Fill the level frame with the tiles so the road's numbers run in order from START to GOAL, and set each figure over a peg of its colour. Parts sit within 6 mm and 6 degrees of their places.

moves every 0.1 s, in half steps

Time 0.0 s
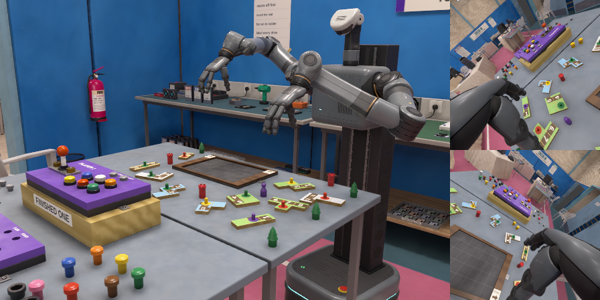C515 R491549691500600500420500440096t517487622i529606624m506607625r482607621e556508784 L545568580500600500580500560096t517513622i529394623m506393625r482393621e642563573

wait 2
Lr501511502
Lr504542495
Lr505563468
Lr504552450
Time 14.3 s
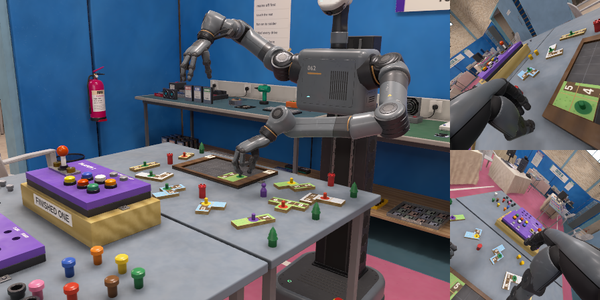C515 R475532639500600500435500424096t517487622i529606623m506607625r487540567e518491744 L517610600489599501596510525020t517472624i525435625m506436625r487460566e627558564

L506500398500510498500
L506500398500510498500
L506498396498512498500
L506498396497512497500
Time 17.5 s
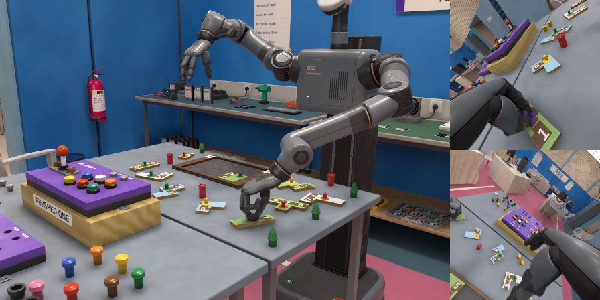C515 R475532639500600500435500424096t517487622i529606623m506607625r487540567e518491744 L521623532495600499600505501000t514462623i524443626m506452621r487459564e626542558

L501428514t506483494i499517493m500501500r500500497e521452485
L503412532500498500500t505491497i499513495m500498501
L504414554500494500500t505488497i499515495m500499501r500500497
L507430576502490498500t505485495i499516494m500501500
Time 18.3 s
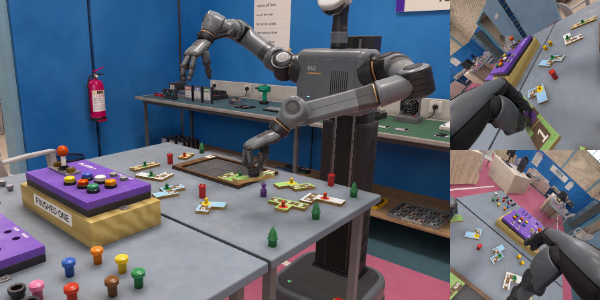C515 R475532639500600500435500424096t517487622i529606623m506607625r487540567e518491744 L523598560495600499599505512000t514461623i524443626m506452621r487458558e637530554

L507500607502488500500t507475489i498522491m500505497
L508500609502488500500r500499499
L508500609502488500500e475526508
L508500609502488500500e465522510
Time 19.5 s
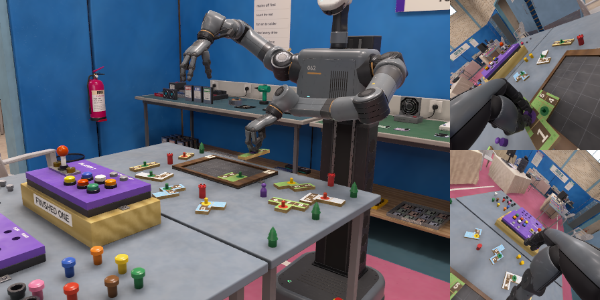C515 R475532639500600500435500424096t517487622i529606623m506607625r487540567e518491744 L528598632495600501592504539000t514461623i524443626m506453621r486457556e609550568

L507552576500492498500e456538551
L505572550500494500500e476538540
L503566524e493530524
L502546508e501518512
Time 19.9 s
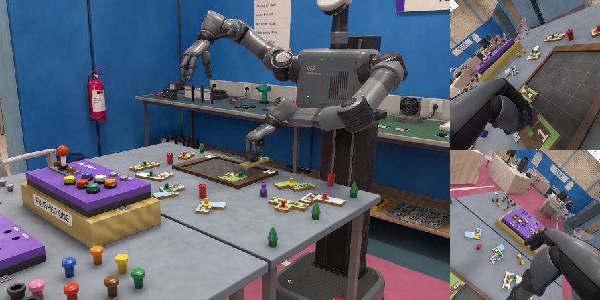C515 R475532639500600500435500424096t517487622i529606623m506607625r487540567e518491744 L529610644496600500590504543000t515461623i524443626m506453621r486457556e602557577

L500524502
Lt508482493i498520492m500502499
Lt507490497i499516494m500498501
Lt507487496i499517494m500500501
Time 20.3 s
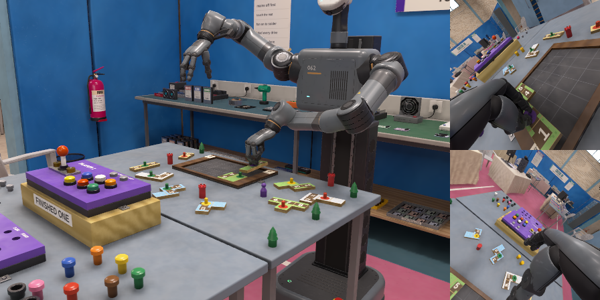C515 R475532639500600500435500424096t517487622i529606623m506607625r487540567e518491744 L529614644496600500590504543000t516462624i524443626m506452621r486457556e603559578

Lt506482493i498519492m500502499
L502500500505498503500t505478491i498520492m500504498
L504502499507494505500t506476490i498521491m500504498
L504506499507494505500t506474489i498523491m500504498
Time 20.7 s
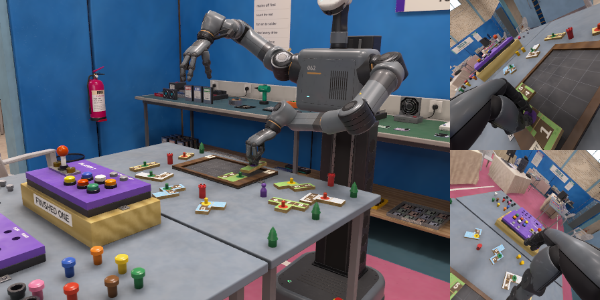C515 R475532639500600500435500424096t517487622i529606623m506607625r487540567e518491744 L529615644494600503589504545000t516462624i524443626m506454620r486457556e604560578

L504508499510494506500i498523490
L502510500
L502512498502498502500
L500518498
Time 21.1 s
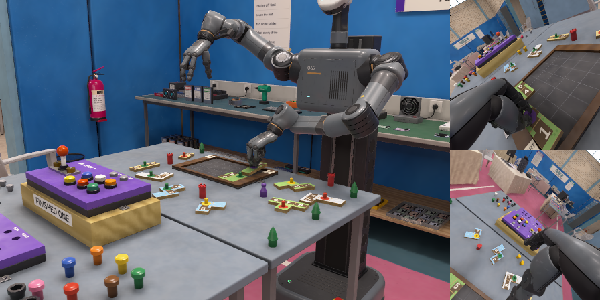C515 R475532639500600500435500424096t517487622i529606623m506607625r487540567e518491744 L529616644491599507588504548000t516462624i524443626m506454620r486457556e607562577

L497520497
L498516498497500503500
L500512498493500508500
L502510500493500508500
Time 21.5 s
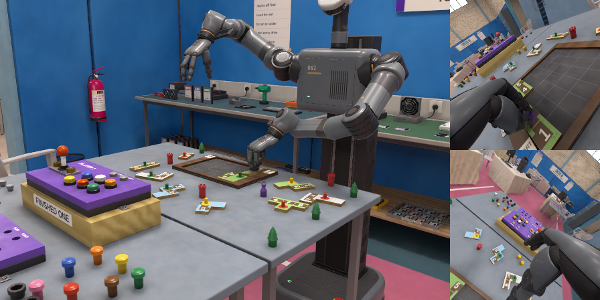C515 R475532639500600500435500424096t517487622i529606623m506607625r487540567e518491744 L529620645488599505588508547000t516462624i524444626m506454620r486457556e607563578

L502508500493500506500e493498504
L502508498495500503500
L503510495t506480492i499517493
Lt502493498i499506498m500501499
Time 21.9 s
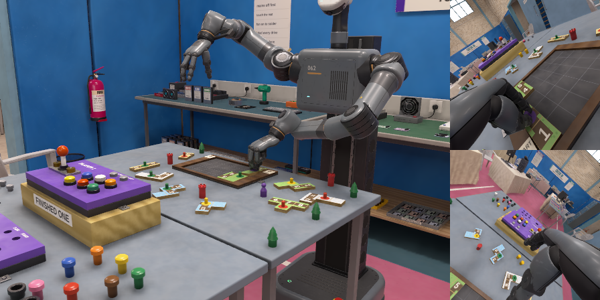C515 R475532639500600500435500424096t517487622i529606623m506607625r487540567e518491744 L530620645485599502587512547000t516462623i524443626m506454620r486457556e606563578

L503512495t500501500i500500499m500499500
L501512496t500502500i500499500m500499500
Lt500503500m500498500
Lt500502500i500499500m500497500
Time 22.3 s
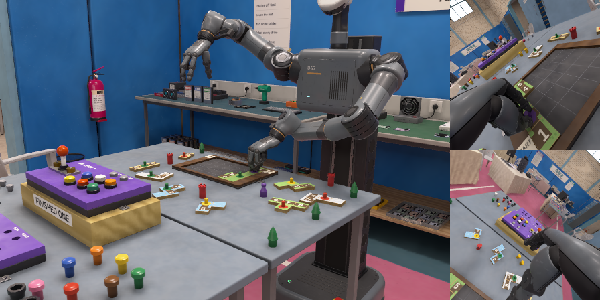C515 R475532639500600500435500424096t517487622i529606623m506607625r487540567e518491744 L530621644485599502587512547000t516464624i525440627m506453620r486457556e607563578

Lt500506500i501492500m500492501r500501502
Lt500508500i501492498m500489503r500501505
Lt500509500i500496498m500489503r500503506
Lt500508501i500501499m500492503r500502507
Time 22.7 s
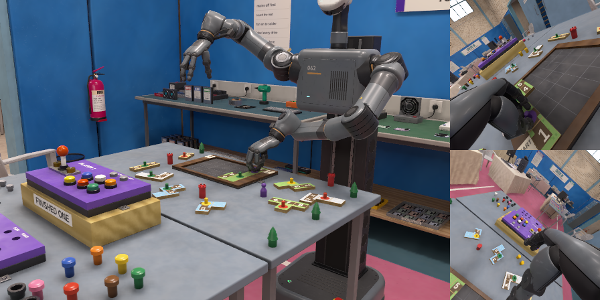C515 R475532639500600500435500424096t517487622i529606623m506607625r487540567e518491744 L530621644485599502587512547011t517467623i525434625m506444622r487458559e607563578

L502494500t500509501i500501500m500494502r500501505
L502478502t500509501m500496501r500500504
L503460495500502500500t500503500
L511450483500510500500t500497500
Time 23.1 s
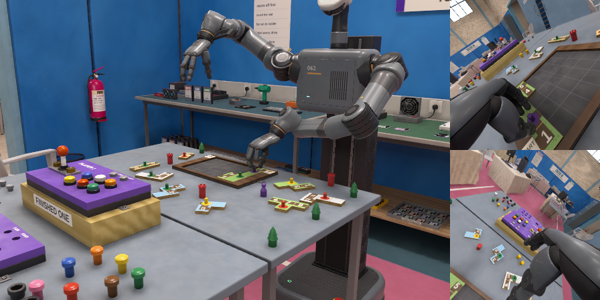C515 R475532639500600500435500424096t517487622i529606623m506607625r487540567e518491744 L530616644486599502588512547024t517476624i525435625m506436624r487460566e607562577

L520458469498520498500t500495500m500499500e526456453
L528476459497528497500e541448444
L535490453497532497500t500497500e557450442
L537496453497534497500e564452447
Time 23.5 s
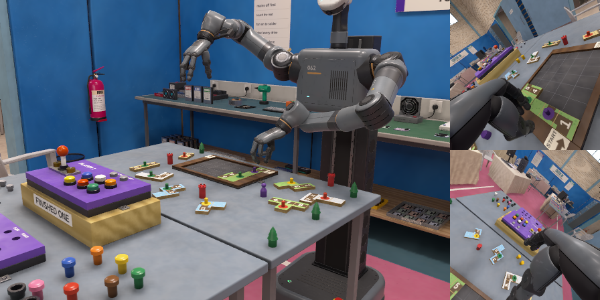C515 R475532639500600500435500424096t517487622i529606623m506607625r487540567e518491744 L536611635488599503595511529020t517472624i525435625m506436624r487460566e616552566

L539498454497534497500e567450452
L539500456497534497500e565450461
L542500458497534497500e566448467
L542500460497534497500e564448474
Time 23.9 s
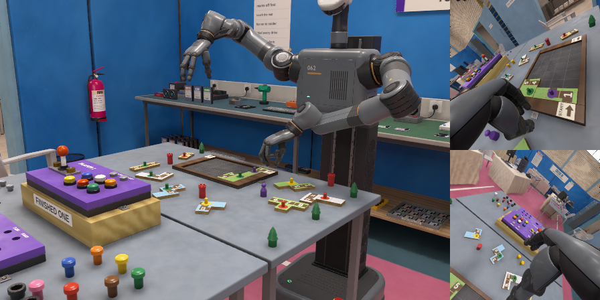C515 R475532639500600500435500424096t517487622i529606623m506607625r487540567e518491744 L545610626491600503600509503019t517471624i525435625m506435624r487460566e630541557

L545502461497534497500e557446481
L545504463497534497500
L546506465495532497500
L546510469496530499500
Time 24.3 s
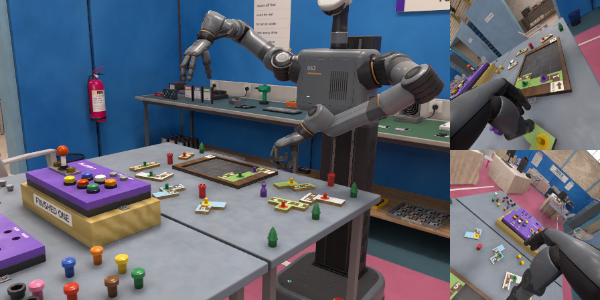C515 R475532639500600500435500424096t517487622i529606623m506607625r487540567e518491744 L555611618494600502597507477019t517471624i525435625m506435624r487460566e643530554

L539516475498526498500
L525522484498518498500
L512520491500510498500
L505510497
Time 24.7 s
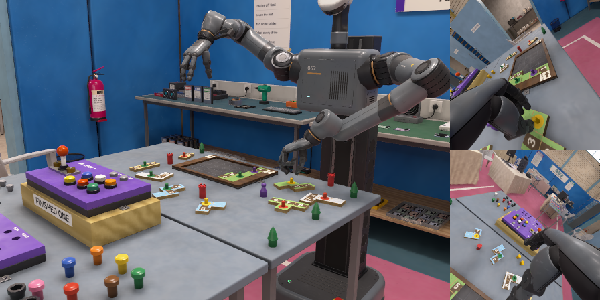C515 R475532639500600500435500424096t517487622i529606623m506607625r487540567e518491744 L561615614494600502593506463019t517471624i525435625m506435624r487460566e648527553

hold
hold
hold
L497510503
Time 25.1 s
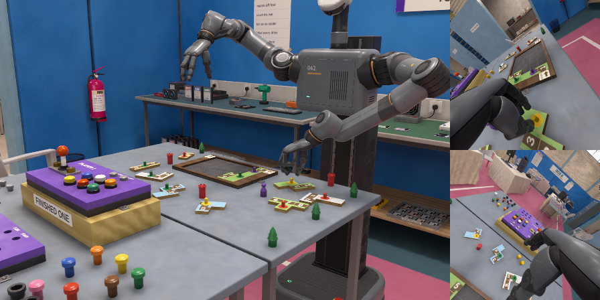C515 R475532639500600500435500424096t517487622i529606623m506607625r487540567e518491744 L562615614495600502593506463019t517471624i525435625m506435624r487460566e648527553

L493520504
L494526501
L498526500t500498500i500504500m500503500
L500520500t500495500i499506500m500505500
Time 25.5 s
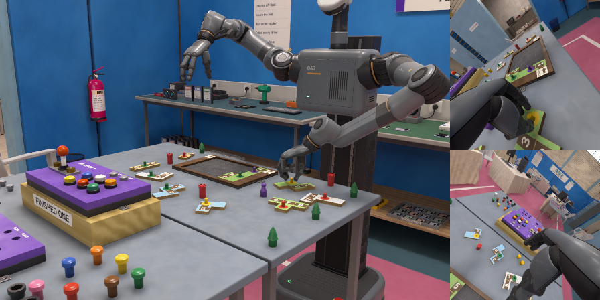C515 R475532639500600500435500424096t517487622i529606623m506607625r487540567e518491744 L561621614495600502593505463016t517470624i525437625m506437625r487460566e647531554

L500514500i499506500
L500508500t500495500i499507499m500505500
Lt500496500i499507499m500505500
Lt500501500i500502500m500505500
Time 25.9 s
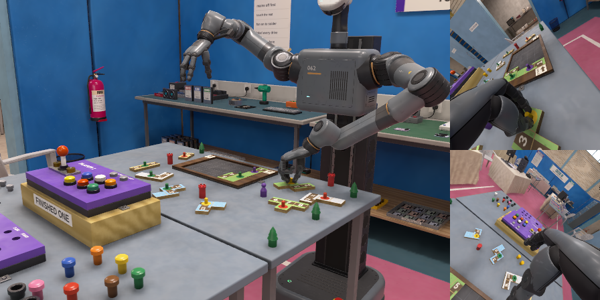C515 R475532639500600500435500424096t517487622i529606623m506607625r487540567e518491744 L561622614495600502593506463007t517466624i524443625m506443625r487460566e647533554

Lm500505500
Lt500498499i500502499m500503500
Lt501487497i499507498m500503498r500500499
Lt503477492i499512495m500507495r500500497
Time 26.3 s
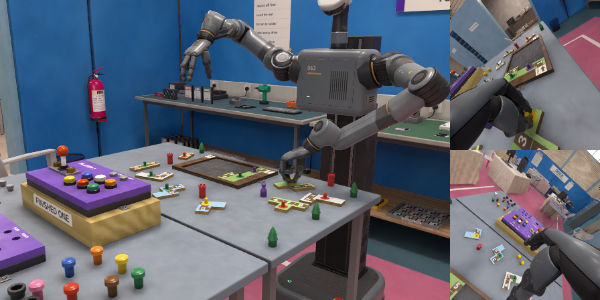C515 R475532639500600500435500424096t517487622i529606623m506607625r487540567e518491744 L561622614495600502593505463003t516464623i524443625m506448623r487460566e647533554

Lt504472489i499515494m500510494
Li499517493m500507496r500500497
Li498518492r500500497
Li498519492m500505497
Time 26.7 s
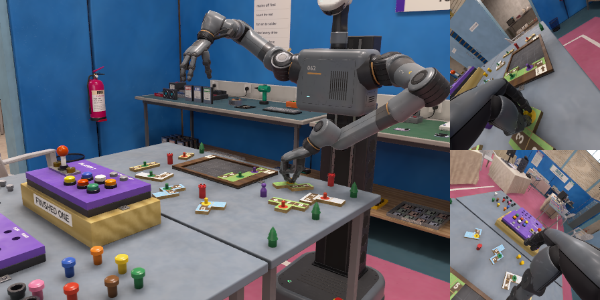C515 R475532639500600500435500424096t517487622i529606623m506607625r487540567e518491744 L561622614495600502593506463000t515461623i524442625m506452621r487460562e647533554

Lt506477490r500500497
Lr500500497
hold
hold
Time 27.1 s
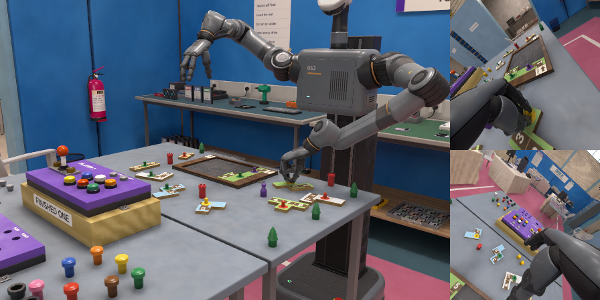C515 R475532639500600500435500424096t517487622i529606623m506607625r487540567e518491744 L561622614495600502593506463000t515461623i524442625m506453621r487460559e647533554

L498478500m500505498r500499498
L493456504498496500500
L471438517498490500500e469464499
Re500498500 L448432532500482500500t507476490i498520492m500505497r500498499e443470500
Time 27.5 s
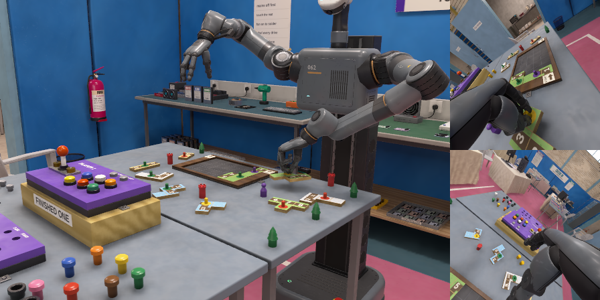C515 R475532639500600500435500424096t517487622i529606623m506607625r487540567e518490744 L556612616494600501595506468000t515461623i524442625m506453621r487459557e644528553

L428444545500476502500e421494505
Re500506500 L416466554500470502500e401522516
L409480559500468502500e390536529
L409490561500468502500e390544541
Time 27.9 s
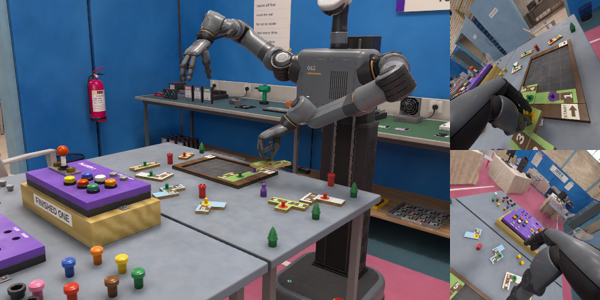C515 R475532639500600500435500424096t517487622i529606623m506607625r487540567e518491744 L538606628494600500599506490000t515461623i524442626m506453621r486457556e624531557

L410498565501466504500e389546555
L410498567499466504500e390542569
L413500569499466504500e400538577
L415502570499468504500e409536588
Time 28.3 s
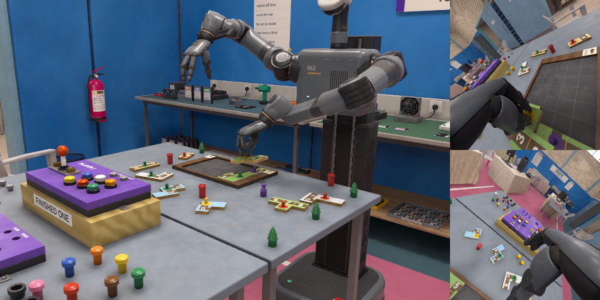C515 R475532639500600500435500424096t517487622i529606623m506607625r487540567e518491744 L518606642492600498599508515000t515461623i524442626m506453621r486457556e600539571

L426518564498470502500e424536591
L440534554500476502500e443538584
L464542533500486502500e471530554
L486540511
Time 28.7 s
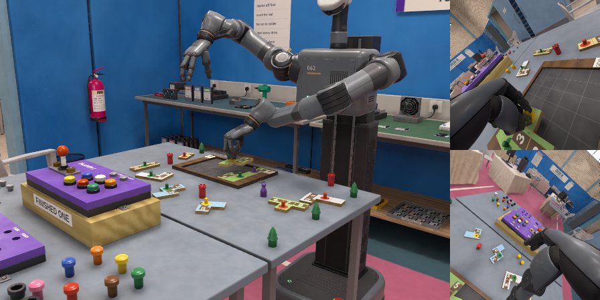C515 R475532639500600500435500424096t517487622i529606623m506607625r487540567e518491744 L507612652492600496595509529000t515461623i524442626m506453621r486457556e588546588

L498524498
L502508498500500502500
Lt507477490i498521491
hold
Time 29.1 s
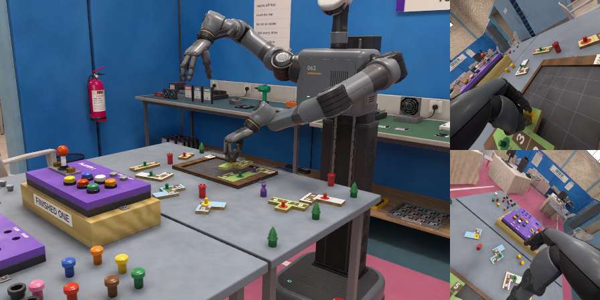C515 R475532639500600500435500424096t517487622i529606623m506607625r487540567e518491744 L507614652491600496595510530000t516461623i524442626m506453621r486457556e588548589

hold
L502502498500506502500
L502502498500510502500
L502504498500514502500
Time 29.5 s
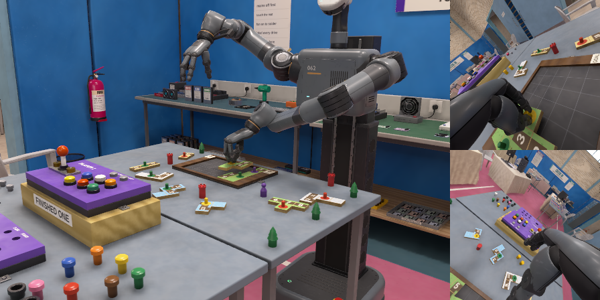C515 R475532639500600500435500424096t517487622i529606623m506607625r487540567e518491744 L507615652490599497596511525000t516461623i524442626m506453621r486457556e588548587

L502506498502516502500
L502510498502516502500
L502512498502514502500
L502514498502508502500
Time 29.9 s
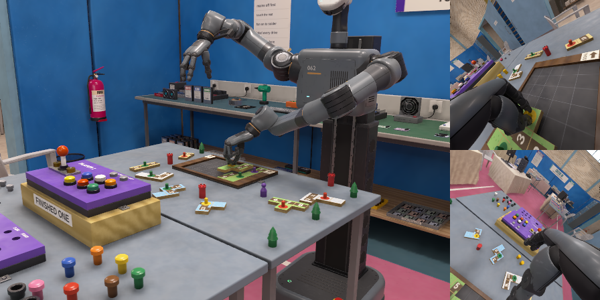C515 R475532639500600500435500424096t517487622i529606623m506607625r487540567e518491744 L508617651489599500598511514000t516461623i524442626m506453621r486457556e591548585

L500516498
L500516500
L500514500e497502505
L502508498
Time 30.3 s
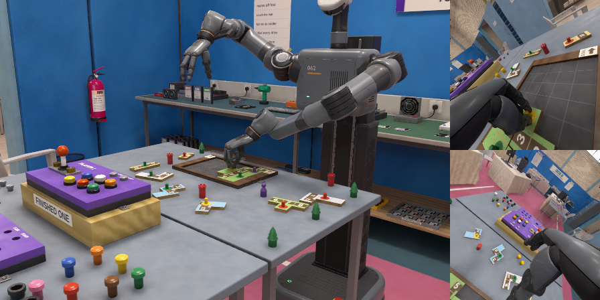C515 R475532639500600500435500424096t517487622i529606623m506607625r487540567e518491744 L508621651488599500598511514000t516461623i524442626m506453621r486457556e591549585

L503504495t505482493i499517493m500503498
Lt502494498i499506498m500501499
L502502498t500501500i500499500m500499500
Lt500501500i500499500m500499500
Lt500501500i500498500m500498500
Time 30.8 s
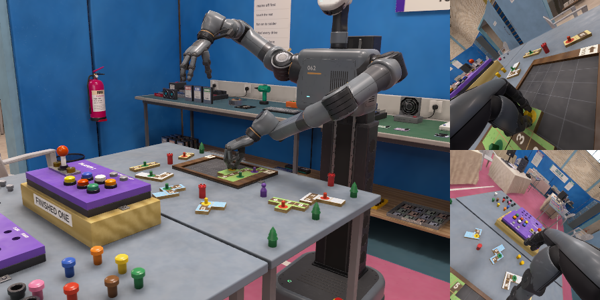C515 R475532639500600500435500424096t517487622i529606623m506607625r487540567e518491744 L508621651488599500598512514001t516463623i525440626m506452621r486457556e591549584

Lt500502500i500498500m500497500
Lt500506500i501495499m500492501r500501502
Lt501508500m500490502r500501505
Lt501508501i500498499m500490503r500503506
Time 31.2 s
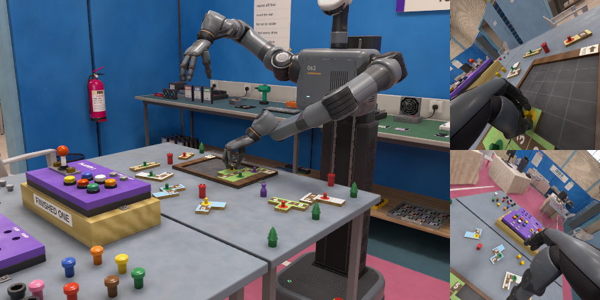C515 R475532639500600500435500424096t517487622i529606623m506607625r487540567e518491744 L508621651488599500598511514011t516467623i525436625m506443622r487458559e591549584

Lt501507501i500501500r500502506
L500492502t501511501i500497500m500492502r500501505
L500474502t501517500i501491500m500488501r500500504
L503452493t500510500
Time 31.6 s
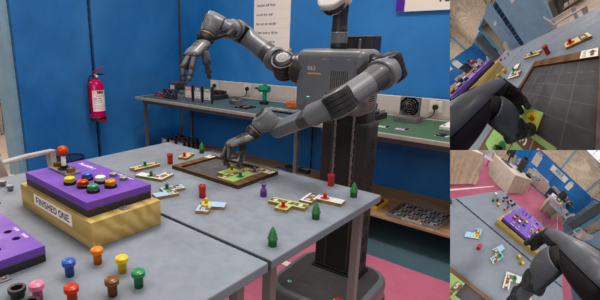C515 R475532639500600500435500424096t517487622i529606623m506607625r487540567e518491744 L508617651488599500598511514033t517481623i526431625m506432625r487460566e591548584

L509434477500498500500t500502500e508458470
L519436455500496498500t499497500
L531454428500494498500
L540476411500492498500t500498500
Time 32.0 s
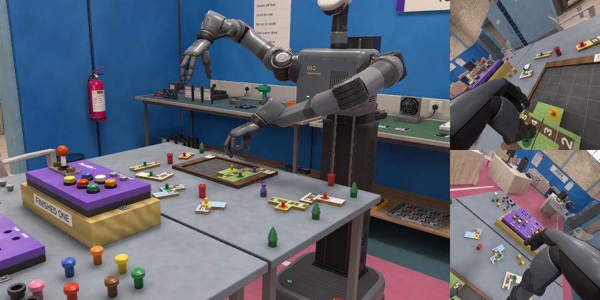C515 R475532639500600500435500424096t517487622i529606623m506607625r487540567e518491744 L513606639489599500598511517036t517480623i526427625m506428625r487460566e597541575

L540486403500490498500t500499500e561476443
L540492401499490496500e566472446
L540494405499490496500e569474452
L542496405499490496500e572476457
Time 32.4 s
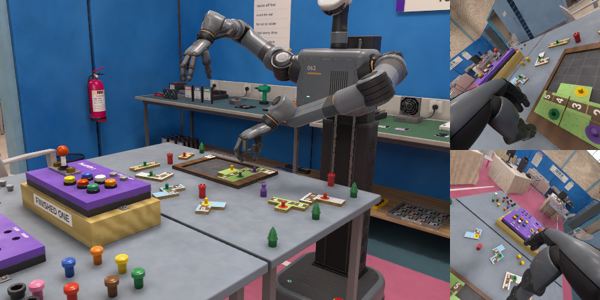C515 R475532639500600500435500424096t517487622i529606623m506607625r487540567e518491744 L522604617491600499596509525035t517479623i526427625m506428625r487460566e611535563

L542496405501490496500e574476463
L542496403501490496500e575476469
L540494403499492496500e572476476
L540496403499492496500e573470480
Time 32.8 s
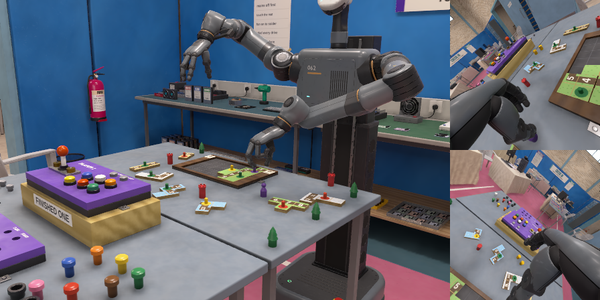C515 R475532639500600500435500424096t517487622i529606623m506607625r487540567e518491744 L531603596494600499595506531035t517479623i526427625m506428625r487460566e628530556

L540496403502490498500e568470485
L540494405502490498500
L540492405499490496500
L540494403499490496500
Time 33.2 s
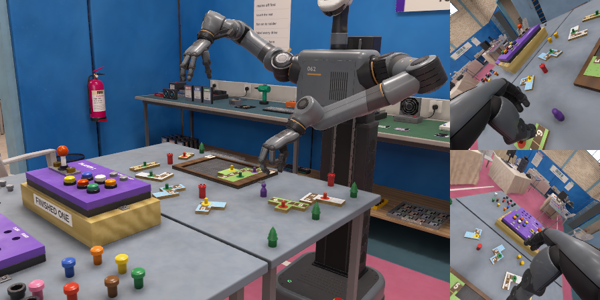C515 R475532639500600500435500424096t517487622i529606623m506607625r487540567e518492744 L539602577496600499593504538035t517479623i526427625m506428625r487460566e643524553

L540496403502490498500e554474502
L540496403502490498500e550470503
L542494403499490496500
L540494405499492496500
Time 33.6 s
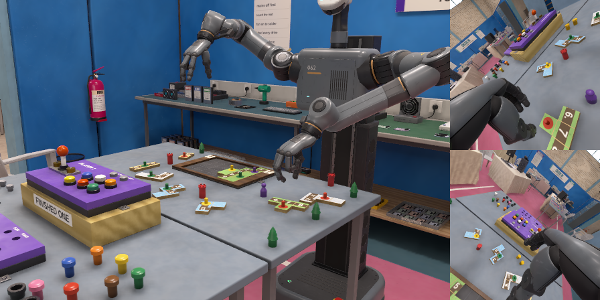C515 R475532639500600500435500424096t517487622i529606623m506607625r487540567e518491744 L550601553499600499589502545035t517479623i526427625m506428625r487460566e655519554

L539494407502492498500
L532496421502492498500
L523498446500494498500
L513498468
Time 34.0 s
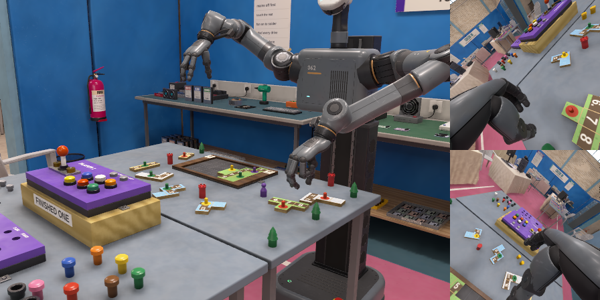C515 R475532639500600500435500424096t517487622i529606623m506607625r487540567e518491744 L556600538500600500587500549035t517479623i526427625m506428625r487460566e660516555

hold
L502498498500498500500
hold
hold
hold
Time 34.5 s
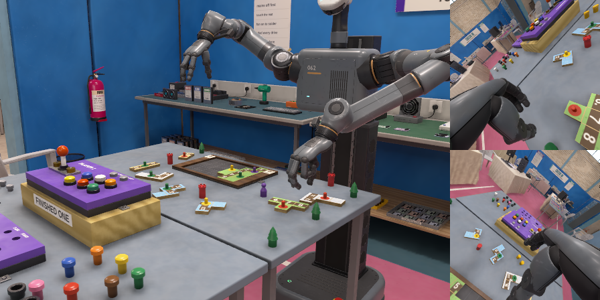C515 R475532639500600500435500424096t517487622i529606623m506607625r487540567e518491744 L556600537500600500587500550035t517479623i526427625m506428625r487460566e661515555

R497500497
R490502490498500502500
R480504484
R472506477497500503500
